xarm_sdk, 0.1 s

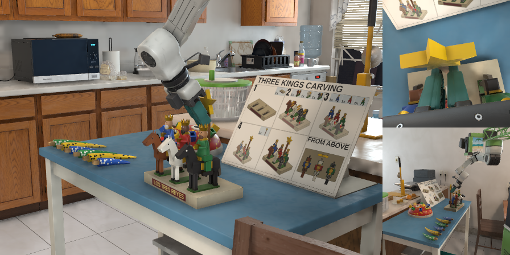R 624 282 180, 38 45 -81, 76 -64 0, 11. Base. Camera 911 -889 403, -26 95 -20, 97 26 0
arm.set_servo_cartesian([624.1, 281.6, 179.6, -179.7, -36.2, 49.7])
arm.set_gripper_position(96)
base.move(0.0, 0.0, 0.0)

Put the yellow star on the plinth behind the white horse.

arm.set_servo_cartesian([624.5, 280.7, 174.3, -179.8, -36.2, 49.7])
arm.set_gripper_position(0)
base.move(-0.1, 0.1, 0.0)
